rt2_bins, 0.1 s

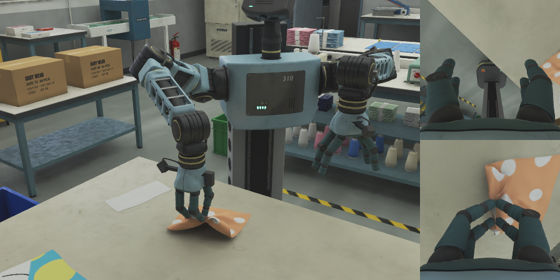R 555 -331 61, 0 0 -100, -81 59 0, 0, tips 19 2 129, 19 16 130, -19 17 129, -19 2 128. L 569 30 166, 0 0 -100, 0 -100 0, 112, tips 19 66 131, 19 -66 131, -19 -66 131, -19 66 131. Camera 1412 -423 593, -92 14 -37, 16 99 -2

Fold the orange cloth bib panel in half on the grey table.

0 121 134 130 128 128 131 255 128 128 128 128 128 128 128 128 128 128 128 128 128 128 128 128 128 128 0 128 128 128 128 128 128 128 128 128 128 128 128
